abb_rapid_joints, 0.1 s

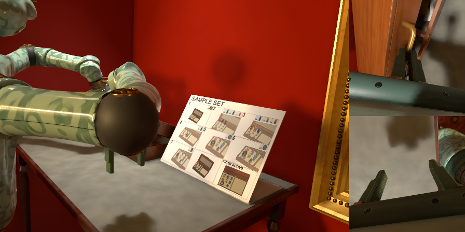R joints 106 65 -83 135 -123 119 -65, 383 -254 938, 0 0 -100, -100 -9 0, 79. L joints 134 55 -117 115 -124 82 -46, 565 274 975, 47 4 -88, -88 -9 -47, 8. Torso joints 224. Base. Camera 86 -869 1200, 57 80 -19, 82 -57 5
T_ROB_R: MoveAbsJ [105.7,65.3,-82.6,134.9,-122.5,118.6,-65.2], vmax, fine, tool0;
T_ROB_R: g_MoveTo 78.7;
T_ROB_L: MoveAbsJ [133.8,55.2,-116.8,115.4,-124.4,82.2,-46.3], vmax, fine, tool0;
T_ROB_L: g_MoveTo 7.9;
Set_torso [224.0];
Set_base [0.0,0.0,0.0];

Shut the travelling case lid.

T_ROB_R: MoveAbsJ [105.7,65.3,-82.6,134.9,-122.5,118.6,-65.3], vmax, fine, tool0;
T_ROB_L: MoveAbsJ [131.6,55.5,-117.4,116.6,-124.7,81.6,-45.2], vmax, fine, tool0;
T_ROB_L: g_MoveTo 5.1;
Set_base [0.0,-0.1,0.0];
